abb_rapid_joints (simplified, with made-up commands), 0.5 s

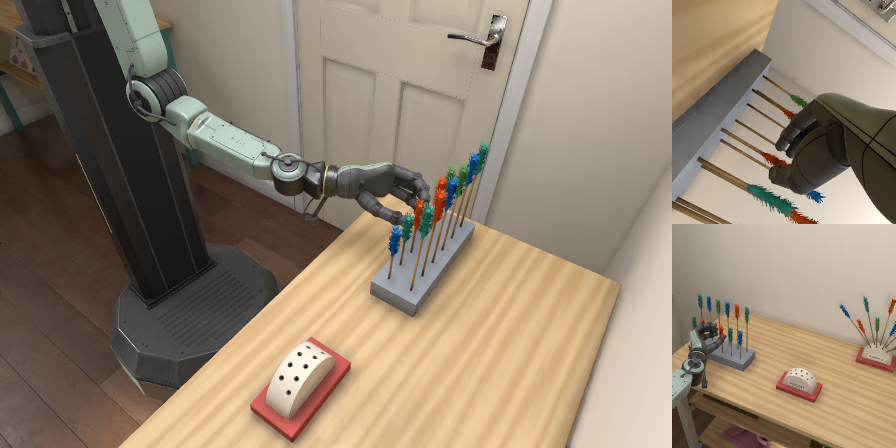R joints -14 1 79 -74 20 -13, 675 202 897, 99 -6 -11, 6 100 3, 23, tips 19 35 149, 27 77 150, 5 77 150, -16 78 145. Torso joints 724. Base. Camera 1019 -400 1492, -50 54 -68, 73 68 1
MoveAbsJ [-14.2,1.0,79.1,-74.1,20.4,-13.2], v10, fine, tool0;
g_MoveTo 23.1;
Set_thumb [19.5,34.9,148.9];
Set_index [27.1,76.7,149.6];
Set_middle [5.3,77.5,149.6];
Set_ring [-16.1,77.9,145.5];
Set_torso [724.0];
Set_base [0.0,0.0,0.0];

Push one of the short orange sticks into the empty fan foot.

MoveAbsJ [-13.9,2.0,77.8,-73.9,20.7,-13.4], v20, fine, tool0;
Set_thumb [19.6,34.5,148.4];
Set_index [27.1,76.9,149.6];
Set_ring [-16.1,78.2,145.5];
Set_base [0.1,0.0,0.0];
